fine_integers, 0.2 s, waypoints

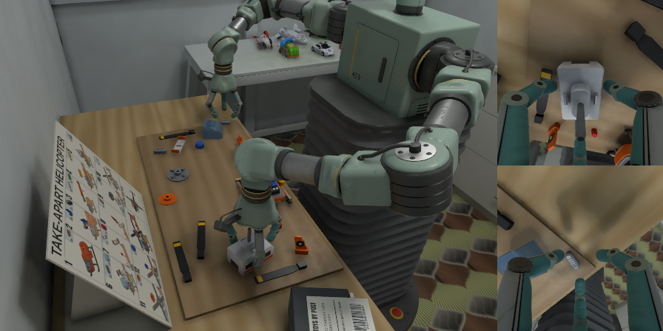R 361 -409 50, 0 0 -100, -98 -22 0, 56, tips 0 -36 146, 31 18 146, -31 18 146. L 497 209 43, 0 0 -100, 73 -68 0, 79, tips 0 48 147, 41 -24 147, -41 -24 146. Base. Camera 734 745 686, -31 -75 -58, -93 37 2
36060,-40924,4978,24535,-19605,-10,5564,0,-3570,14589,3109,1820,14609,-3087,1802,14598,49703,20915,4327,-28781,-12586,-66,7924,0,4800,14656,4094,-2390,14651,-4097,-2392,14636,0,0,0

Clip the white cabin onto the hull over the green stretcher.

36038,-40938,4986,24537,-19610,-9,5074,0,-3369,14589,2809,1620,14609,-2787,1602,14598,49690,20894,4103,-28789,-12596,-103,7983,0,4867,14657,4122,-2414,14654,-4126,-2416,14639,5,12,4
